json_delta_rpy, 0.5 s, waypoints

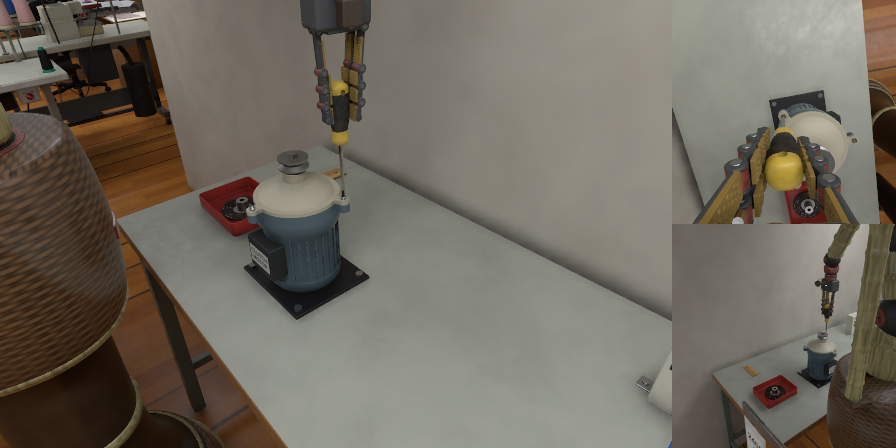R 581 -149 364, -1 0 -100, -100 -8 1, 31. Base. Camera 278 -806 623, 33 76 -55, 90 -43 -5

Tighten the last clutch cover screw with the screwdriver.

{"arm": {"position": {"x": 1.1, "y": 0.2, "z": -2.7}, "rotation": {"roll": 0.0, "pitch": -0.5, "yaw": -67.4}, "grip": 0.00}, "base": {"forward": 0.1, "left": 0.0, "turn_left": 0.0}}
